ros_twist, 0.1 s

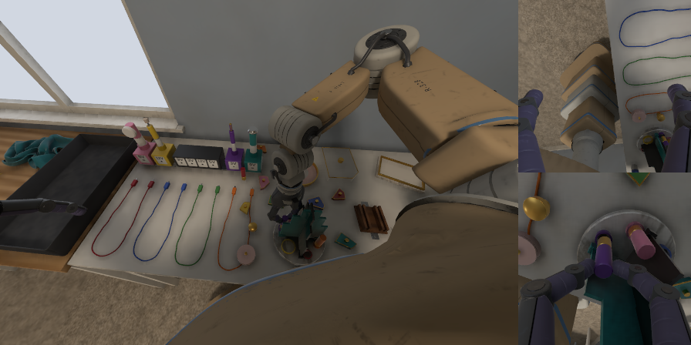R 243 -214 102, -12 1 -99, -11 -99 0, 14, tips 0 -17 146, 0 14 146. L 309 229 321, 0 0 -100, 76 -65 0, 126, tips 0 75 146, 0 -74 147. Base. Head -29 52. Camera 86 -36 609, 54 -30 -79, -48 -88 0

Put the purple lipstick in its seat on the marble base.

right_twist: {linear: {x: -0.005, y: -0.002, z: -0.019}, angular: {x: 0.00, y: 0.00, z: 0.00}}
right_gripper: {position: 0.000}
right_thumb: {thumb_x: 0.000, thumb_y: 0.000, thumb_z: 0.000}
right_index: {index_x: 0.000, index_y: 0.000, index_z: 0.000}
left_twist: {linear: {x: 0.000, y: 0.000, z: 0.000}, angular: {x: 0.00, y: 0.00, z: 0.00}}
left_gripper: {position: 0.126}
left_thumb: {thumb_x: 0.000, thumb_y: 0.000, thumb_z: 0.000}
left_index: {index_x: 0.000, index_y: 0.000, index_z: 0.000}
cmd_vel: {linear: {x: 0.000, y: 0.000}, angular: {z: 0.00}}
head: {pan: 0.00, tilt: 0.00}
